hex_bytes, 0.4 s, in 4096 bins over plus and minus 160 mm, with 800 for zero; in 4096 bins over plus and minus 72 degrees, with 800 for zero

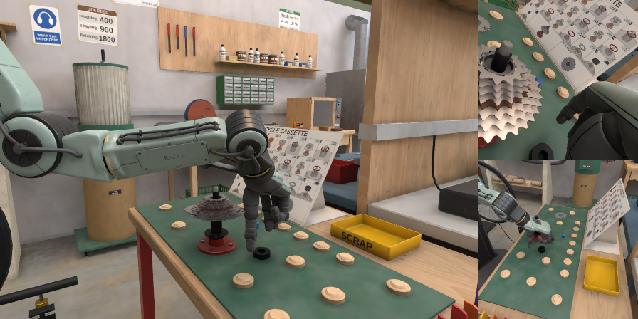R 51 281 642, 0 100 0, 47 1 88, 66, tips 19 2 150, 26 113 151, 6 62 123, -14 48 80. Base. Camera 340, 0 18 98, 100 0 0

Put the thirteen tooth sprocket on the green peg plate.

8008008008008008004878067A17E97D48517E48067D4734800800800800800800
